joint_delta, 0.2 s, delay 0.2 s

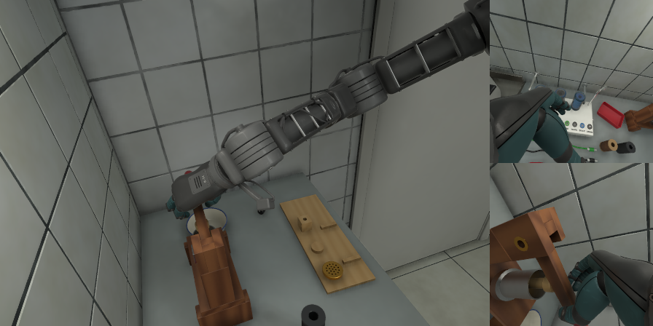R joints 55 27 -53 73 7 -79 21, 711 -301 228, 2 -61 -80, 100 3 0, 35, tips 15 21 125, 24 71 126, 7 70 126, -10 41 59. L joints 34 50 -13 114 69 -90 71, 526 249 382, -10 -67 -74, -88 -29 38, 96, tips 15 12 123, 21 -106 124, 4 -106 125, -13 -107 122. Torso joints 534. Base. Camera 713 205 648, -19 -81 -55, -95 29 -10

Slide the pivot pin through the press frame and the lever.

R501500501501501498499499t500502500i500501500m500501500r500499506 B500500500
